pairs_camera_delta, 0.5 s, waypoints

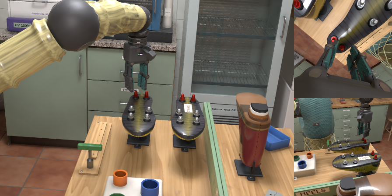R -39 -49 1501, -4 91 41, -90 14 -42, 36. Camera 763, 5 -91 -40

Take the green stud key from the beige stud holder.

position x=-74 y=+33 z=-134 rotation rx=+1.2 ry=-28.2 rz=-12.8 grip=+1
